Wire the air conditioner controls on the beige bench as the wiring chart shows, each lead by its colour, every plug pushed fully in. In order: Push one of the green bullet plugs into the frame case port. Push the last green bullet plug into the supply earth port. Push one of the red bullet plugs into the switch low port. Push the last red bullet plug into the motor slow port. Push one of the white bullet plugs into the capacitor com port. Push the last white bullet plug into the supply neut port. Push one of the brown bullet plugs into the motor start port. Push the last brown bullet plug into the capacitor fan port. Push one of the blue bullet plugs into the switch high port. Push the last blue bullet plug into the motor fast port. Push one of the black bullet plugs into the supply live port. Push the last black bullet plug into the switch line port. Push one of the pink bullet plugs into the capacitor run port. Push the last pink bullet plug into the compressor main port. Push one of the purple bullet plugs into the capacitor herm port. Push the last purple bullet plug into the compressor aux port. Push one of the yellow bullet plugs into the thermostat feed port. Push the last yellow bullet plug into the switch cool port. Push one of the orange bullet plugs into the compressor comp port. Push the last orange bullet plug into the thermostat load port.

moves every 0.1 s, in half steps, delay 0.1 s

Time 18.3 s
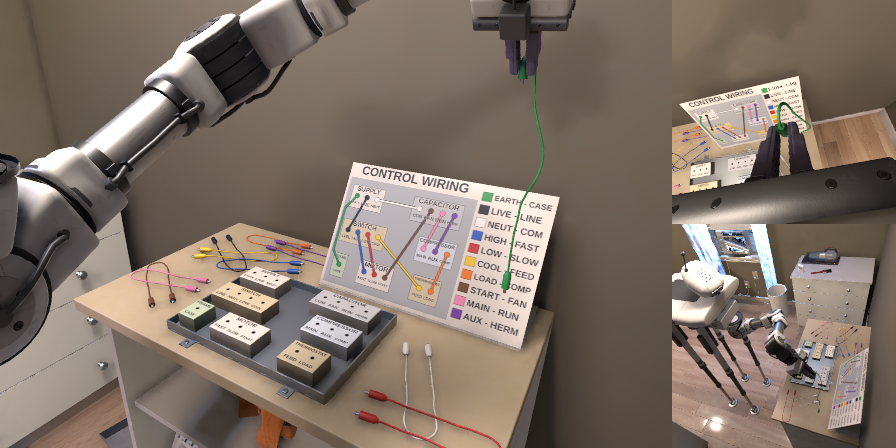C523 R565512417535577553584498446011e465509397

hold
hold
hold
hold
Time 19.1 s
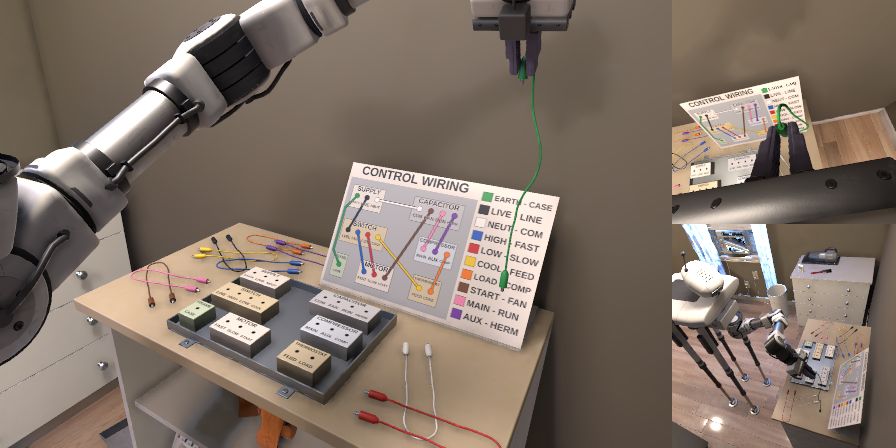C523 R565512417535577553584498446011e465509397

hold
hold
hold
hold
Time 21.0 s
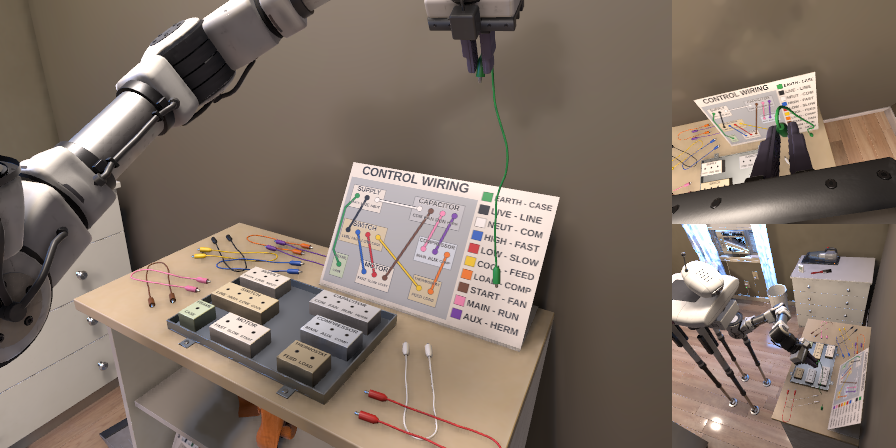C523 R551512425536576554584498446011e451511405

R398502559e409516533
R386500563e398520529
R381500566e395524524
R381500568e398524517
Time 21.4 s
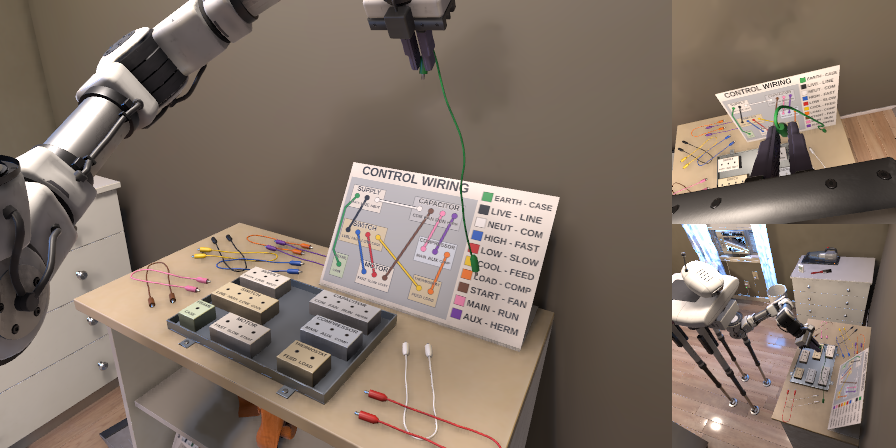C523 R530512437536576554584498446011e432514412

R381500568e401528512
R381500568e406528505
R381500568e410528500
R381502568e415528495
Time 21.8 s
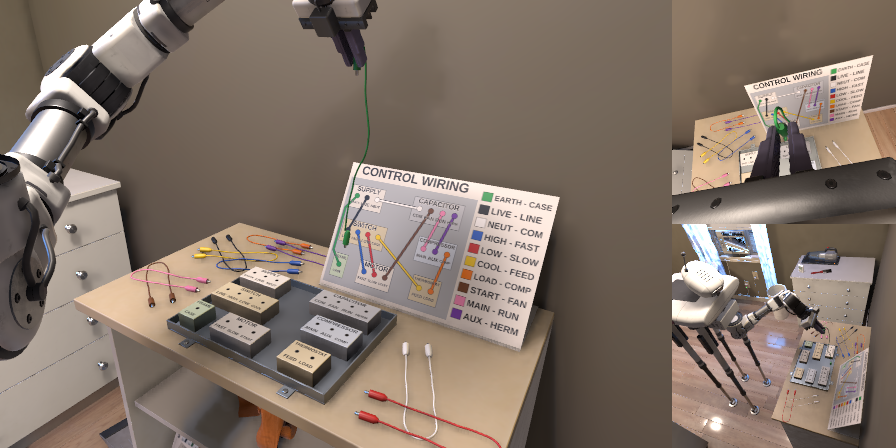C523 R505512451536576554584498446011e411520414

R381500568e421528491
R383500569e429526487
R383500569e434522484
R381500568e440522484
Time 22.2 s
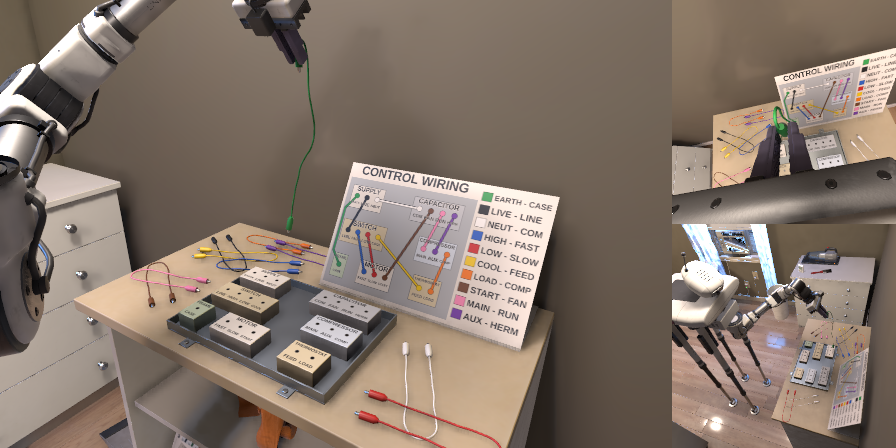C523 R480512465536576554584498446011e394526412

R381502568e446520484
R381504568e454516485
R383514567e455520483
R388526564
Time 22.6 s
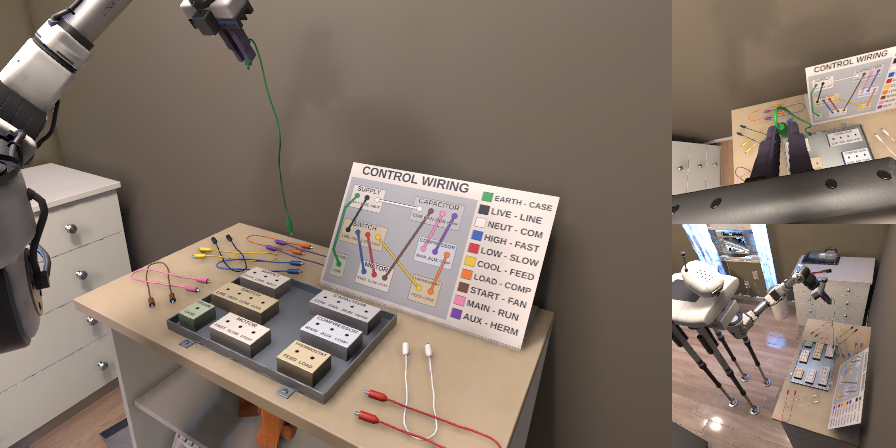C523 R455512480536576554584498446011e382530409

R399540557
R409554552
R417564546e468538489
R423568542
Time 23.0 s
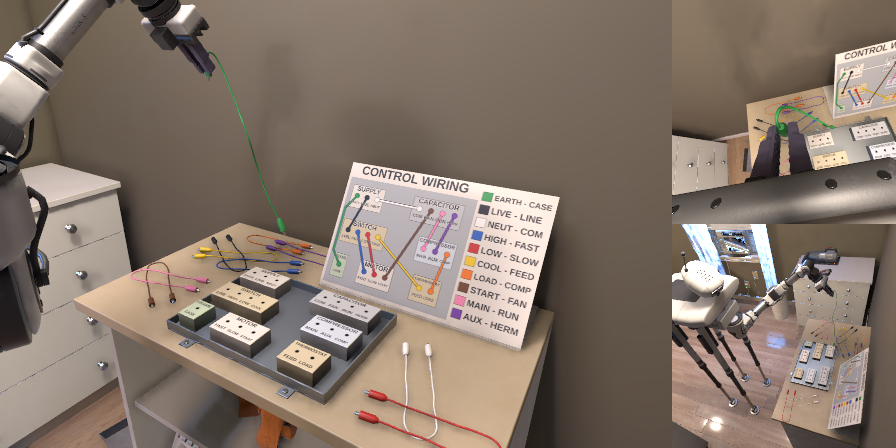C523 R433520492536576554585498447011e375538407

R430578534
R439592524
R458606505
R475612487e462582468
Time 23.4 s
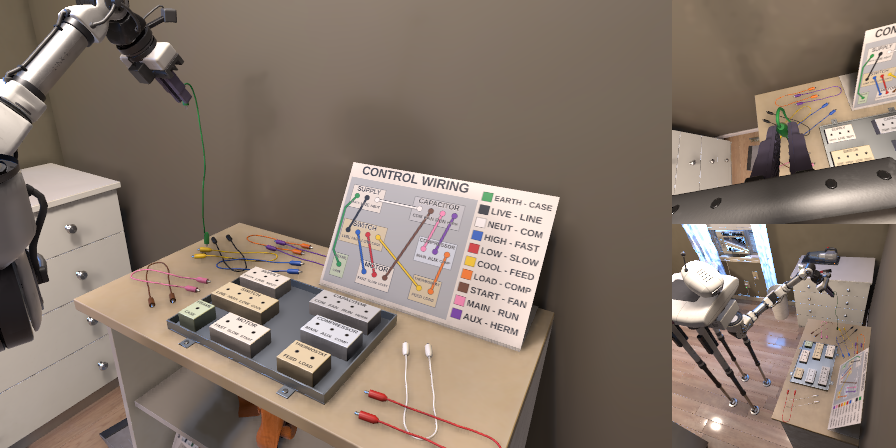C523 R417539500535576555585499447011e367553402

R490614472e464584463
R499612464e468584458
R507608452
R514606439
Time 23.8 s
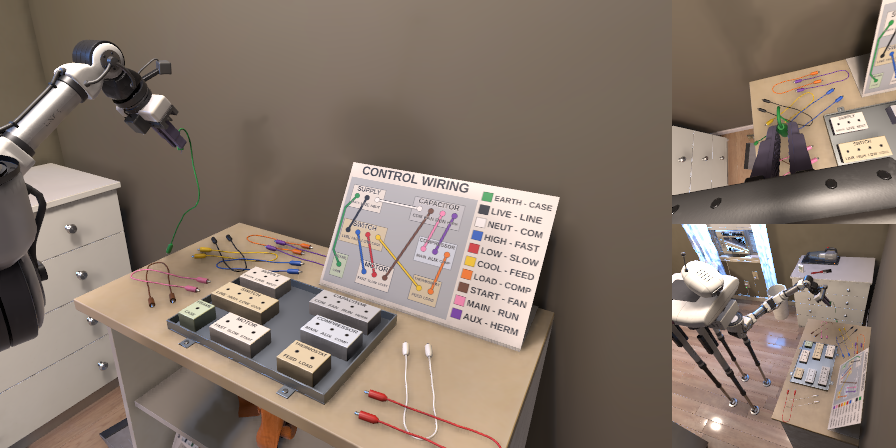C523 R415560495535576555585499447011e361567396

R523596425
R531588413
R538584405497502501500e487576437
R538584403
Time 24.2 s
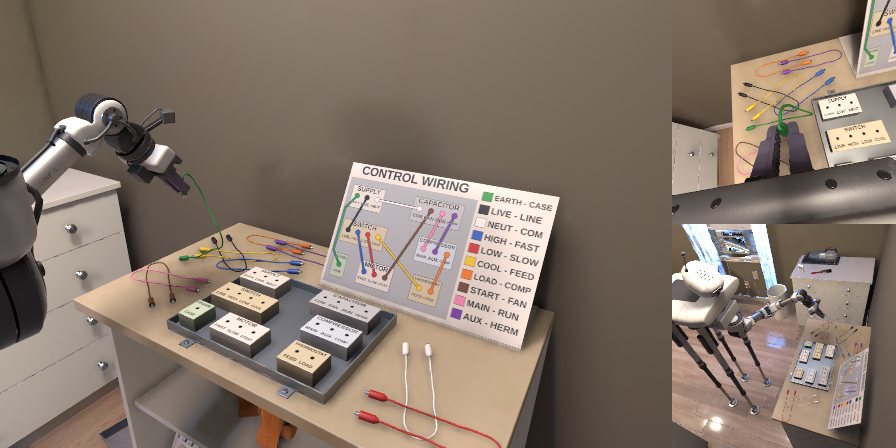C523 R421583477535575556585499447011e357590381

R531586413
R524588428
R521576437e510564438
R521560442e510550444
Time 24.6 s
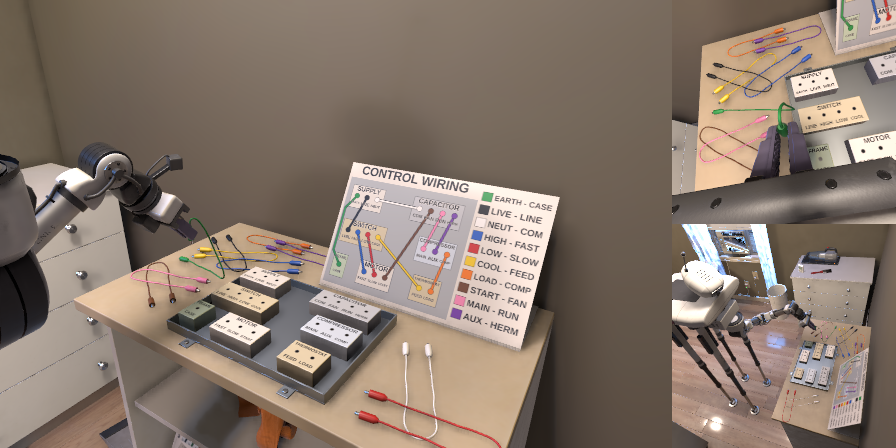C523 R427600460535576555585499447011e358605367

R520546446e510542451
R519542449e513538454
R512546464e513534456
R502548480e511530459
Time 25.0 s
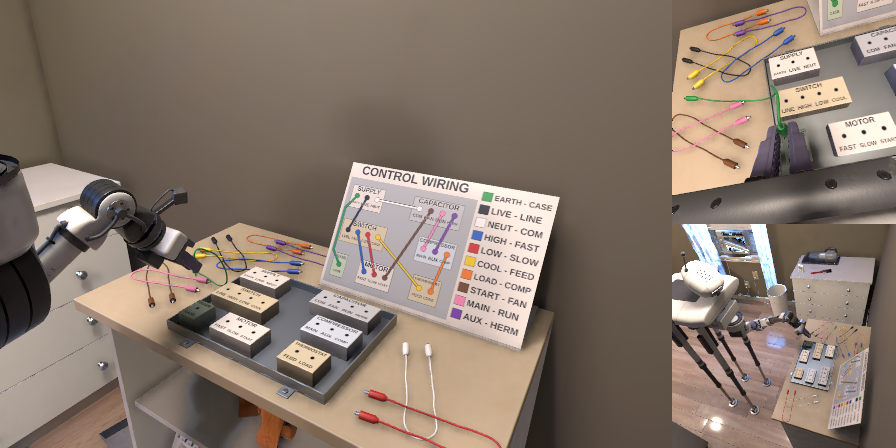C523 R430609450535576555585499447011e360612359

R496542492e508522469
R494530498500500500500
R497516501
hold
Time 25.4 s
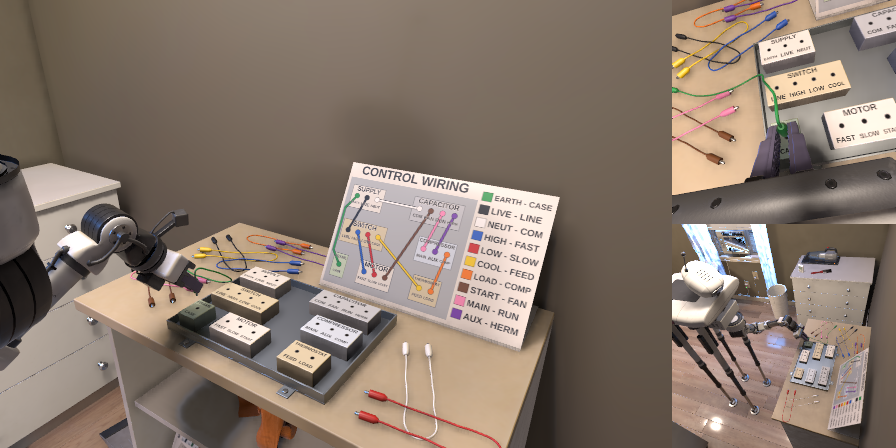C523 R430618448535576555585499447011e363617352

hold
hold
hold
hold
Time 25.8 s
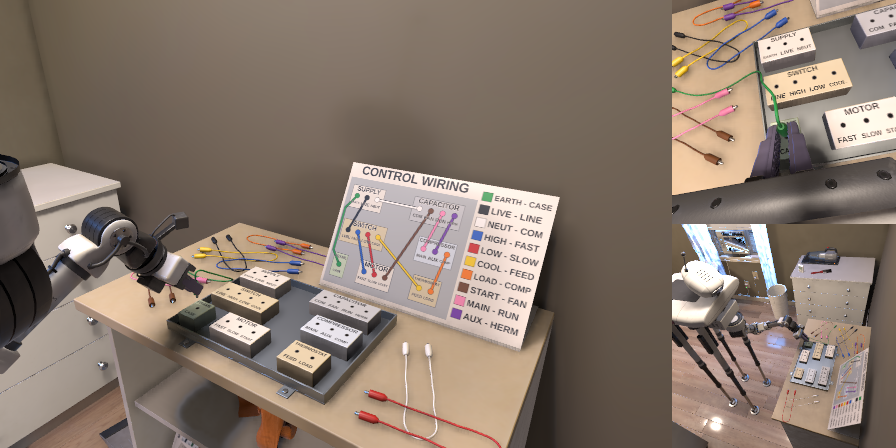C523 R430618448535576555585499447011e363617352

hold
hold
hold
hold
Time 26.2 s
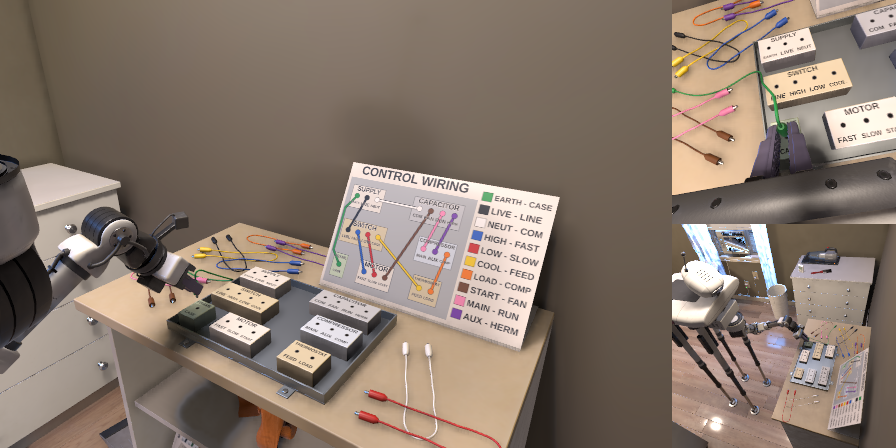C523 R430618448535576555585499447011e363617352

hold
R496508499
R494516500
R496522501
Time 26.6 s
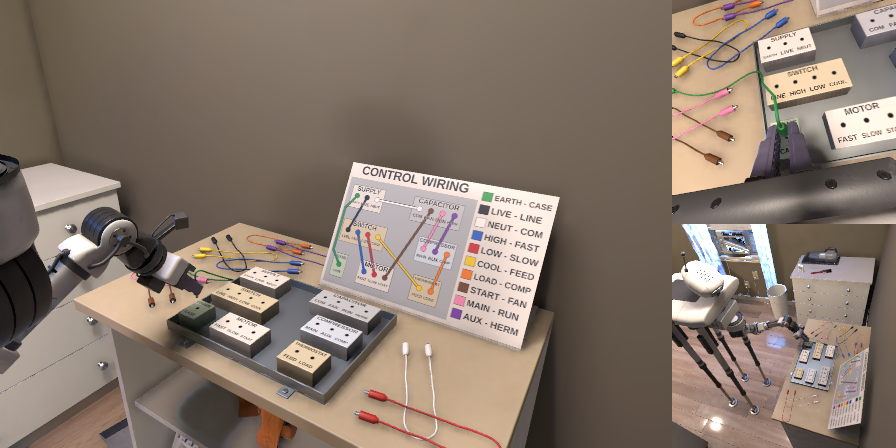C523 R430619448535576555585499447011e363618351

R498524499
R500522500
R500518500
R500518500
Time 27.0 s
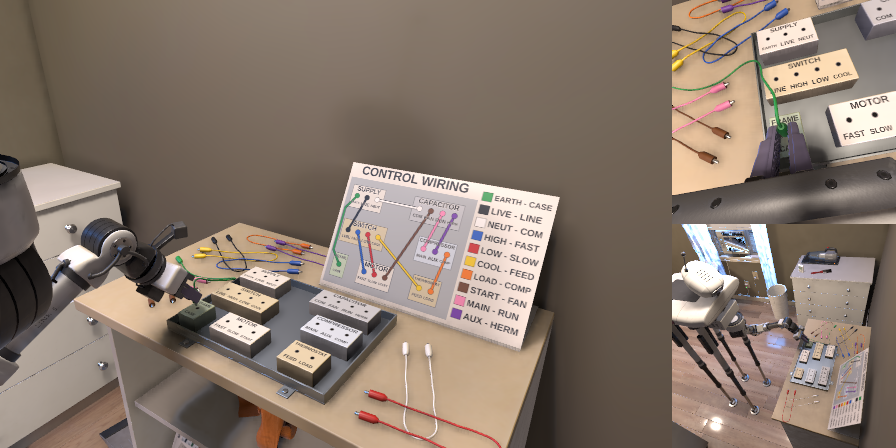C523 R429623448535576555585499447011e364619349

R500520500
R498526499
R498528499
R500526500
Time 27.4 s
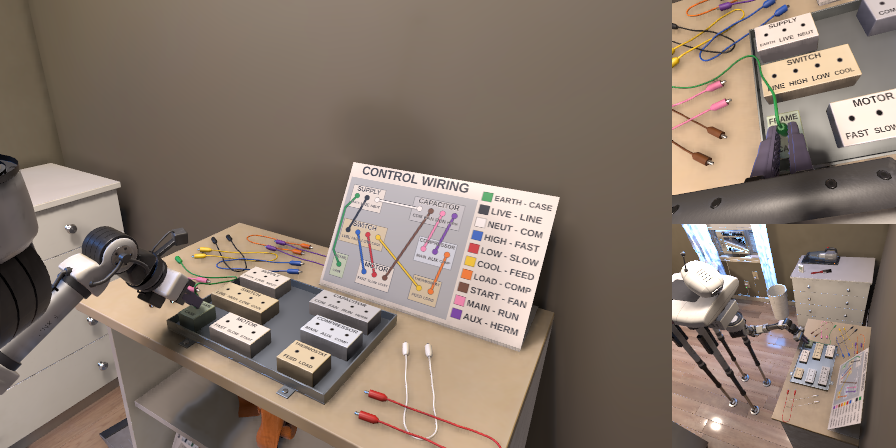C523 R430627448536575556585500447011e365621345

hold
hold
hold
hold
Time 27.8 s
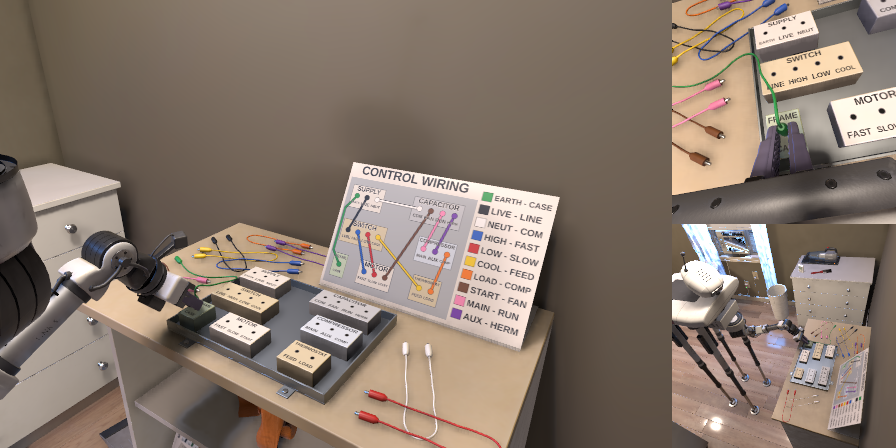C523 R430627448536574556585500447011e365621345

hold
hold
hold
hold
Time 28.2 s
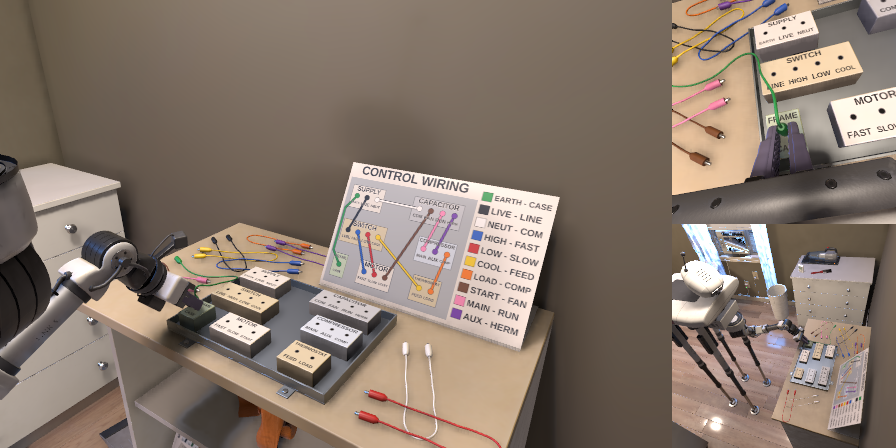C523 R430627448536574556585500447011e365621345

hold
hold
hold
hold
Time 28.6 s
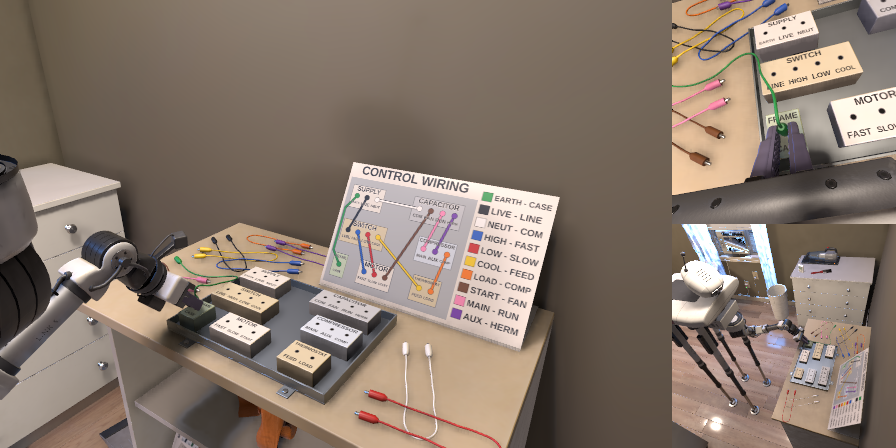C523 R430627448536574556585500447011e365621345

hold
hold
R500508500497500501500
R500502500498500499512
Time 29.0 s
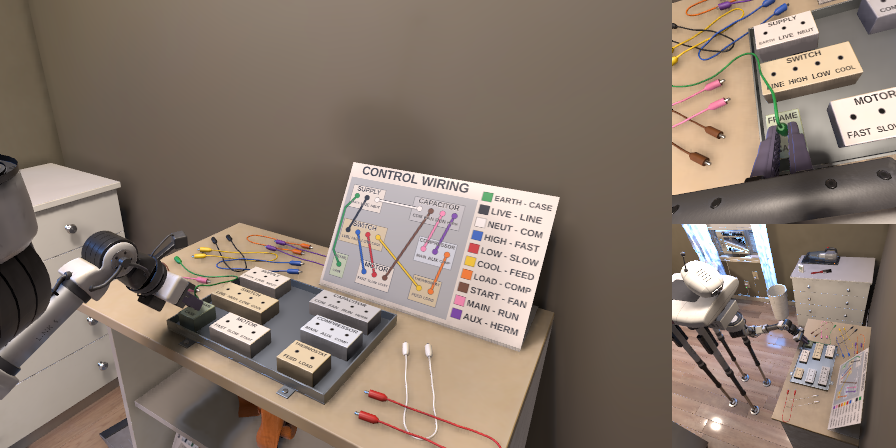C523 R430627448536574556585500447011e365621345

R500500500
R500500500500500500500
hold
R499496497
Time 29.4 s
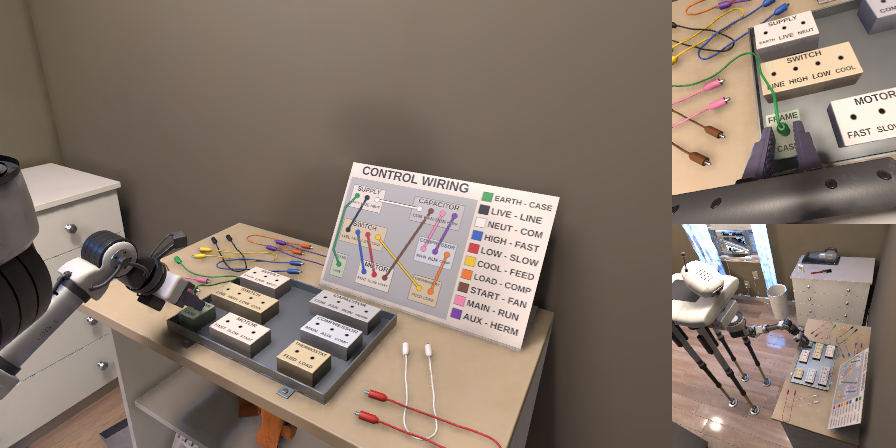C523 R429627448536574556585499447023e366622345

R490478486
R481452475497502501513
R478418484492510504500e455450542
R480398504486520510500e439412589
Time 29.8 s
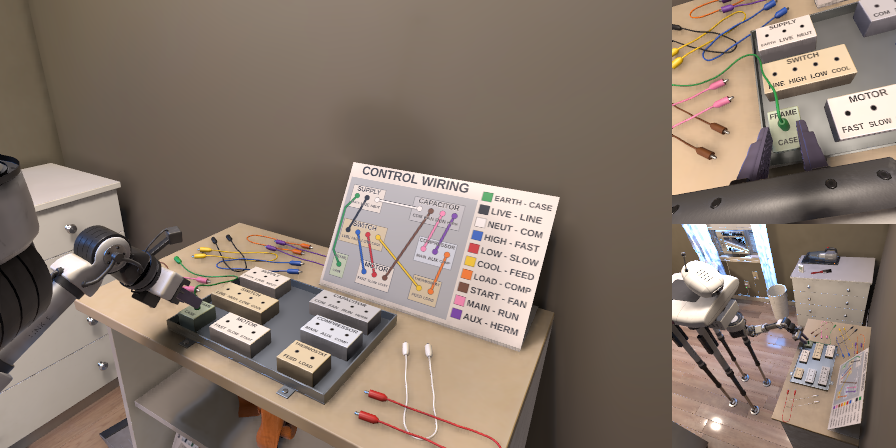C523 R427620445536575555584499446036e361617347

R479414533476540522500
R477444558468554532500
R474474573466562539500
R470496577468564544500
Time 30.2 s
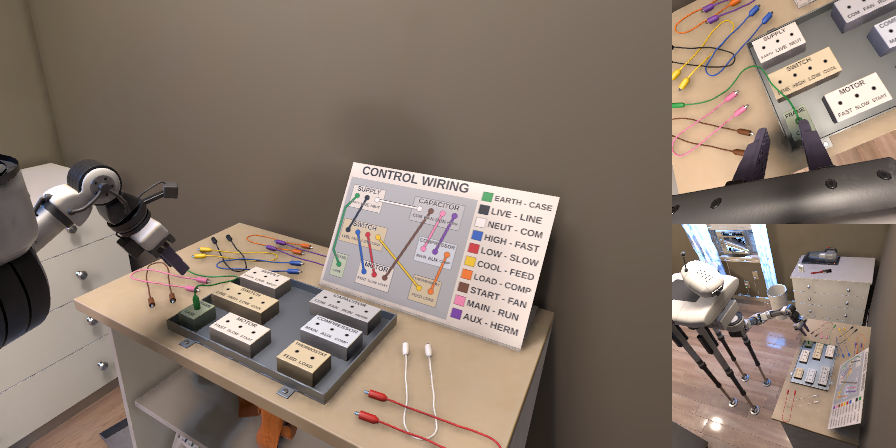C523 R422605453534589529564500423036e353590376

R466506577476564547500
R466510577481564551500e547380600
R463510580489564553500e552380585
R459508585496564556500e564404574
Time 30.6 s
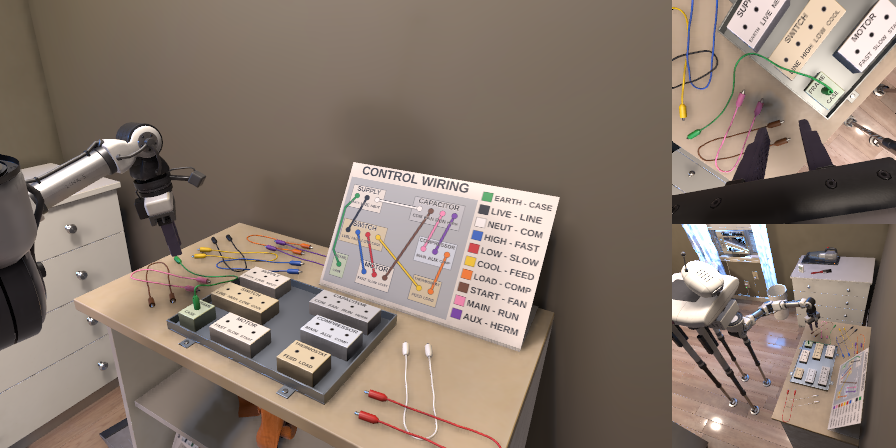C523 R417606467512599503527500404036e360571393

R458508589503564556500e565432557
R459508592507564555500e564450549
R458506594513564555500e548462533
R462508597520564553500e532476519
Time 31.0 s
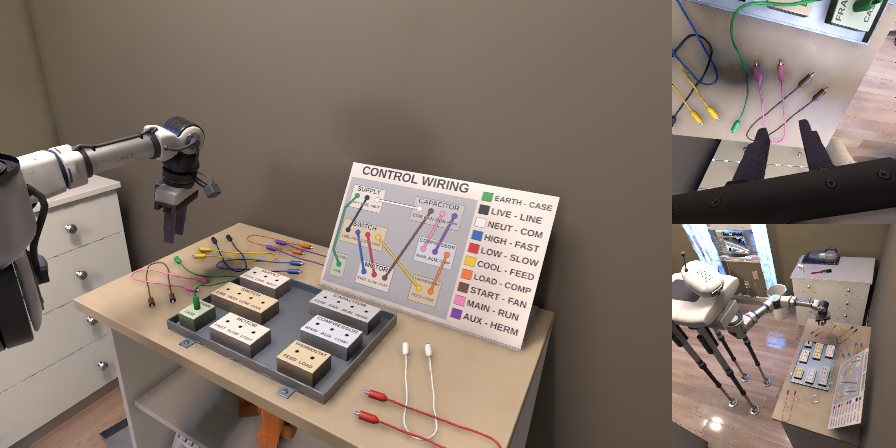C523 R409607487471595508475500403036e376553409

R463518599528564549500
R467534599531564546500
R474562584532556538500
R484580568527546528500
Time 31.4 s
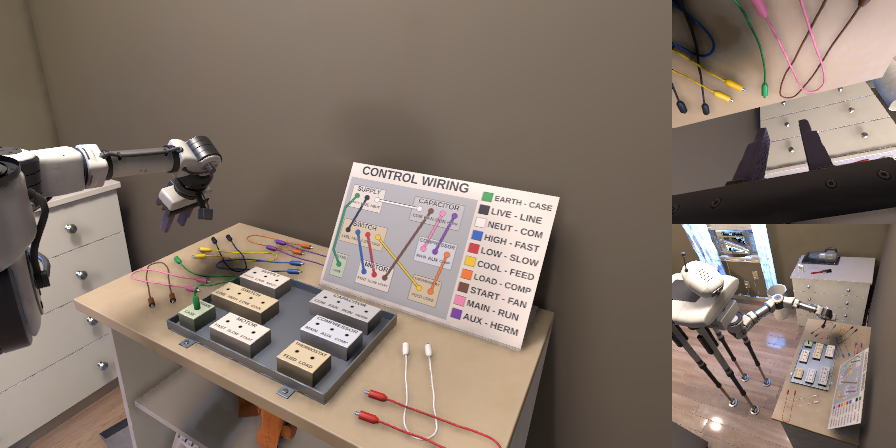C523 R403610505453580538439502421036e378552410

R489578545519532519500
R493558527515522511500
R498534512
hold
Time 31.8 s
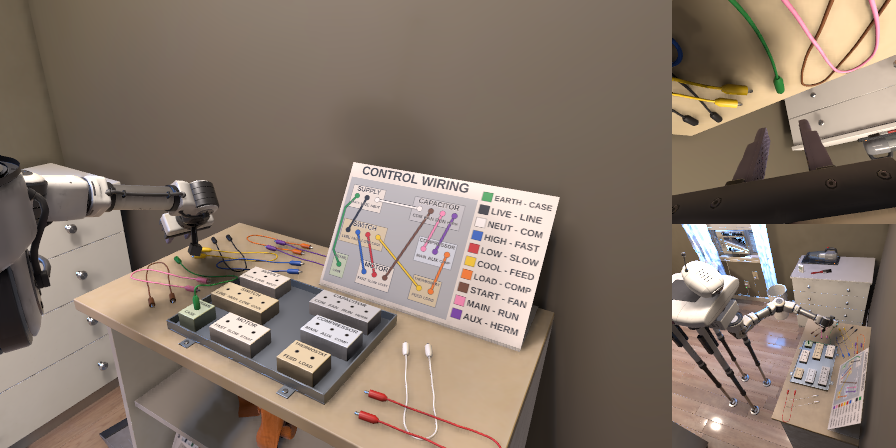C523 R400624516454564561421502439036e378561409

hold
R499504497
hold
hold
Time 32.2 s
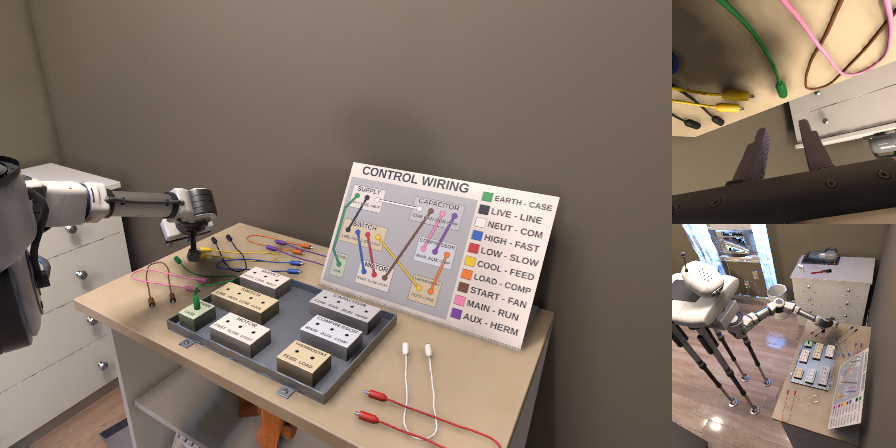C523 R400625517454564562421502439036e378561409

R498502499
hold
R498502499
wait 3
R500500500500500500491
hold
hold
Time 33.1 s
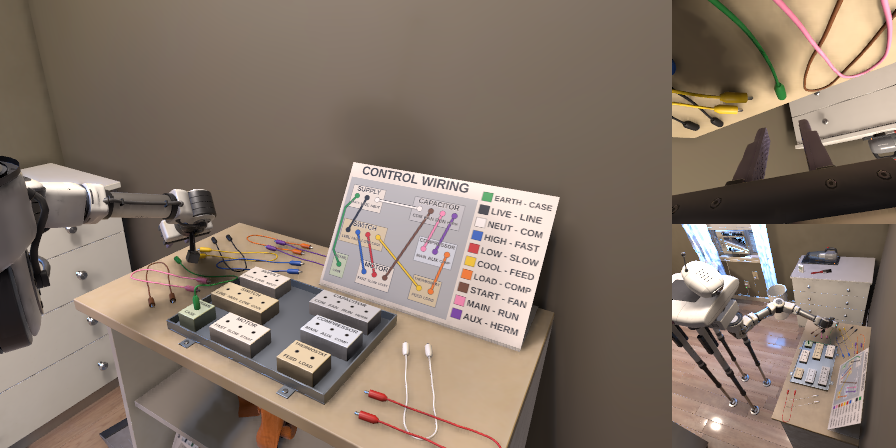C523 R400626516454564562421502439036e378561409

hold
R500508500
R497524497500502500500
R496540494
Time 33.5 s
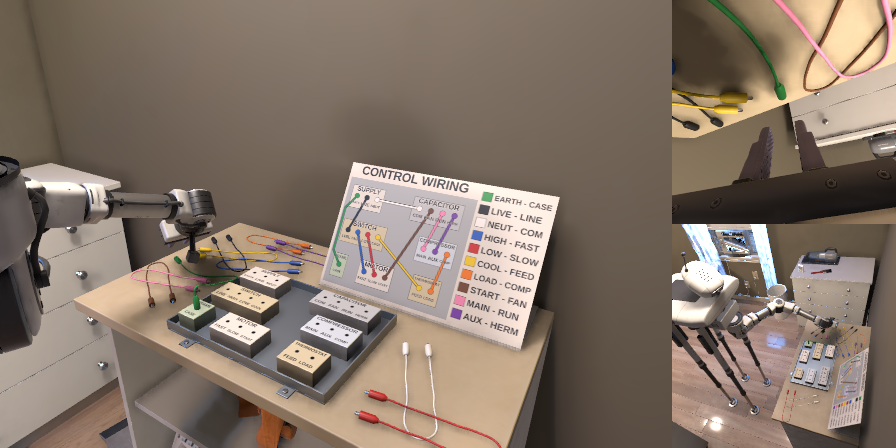C523 R400627516454564562421502439027e378563409

R495548496498502499500
R499546497
R499538497
R501526498
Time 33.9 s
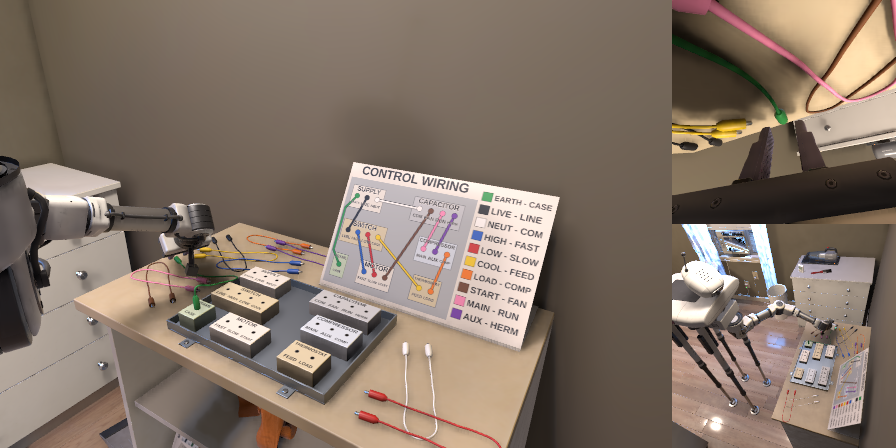C523 R399635516455565562420502440027e378567408

hold
hold
hold
R500504500500500500473
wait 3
